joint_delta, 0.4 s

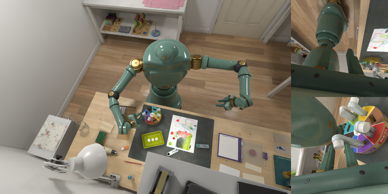R joints 89 43 -76 69 -97 144 71, 487 -217 899, -68 59 -43, 67 26 -70, 23. L joints 134 75 -118 92 -96 128 -155, 429 393 935, -36 -45 -82, 79 -61 0, 34. Torso joints 190. Base. Camera 928 -88 2060, -46 -7 -89, 1 100 -9

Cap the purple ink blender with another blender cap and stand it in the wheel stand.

R473497520513509459533477 B500500500
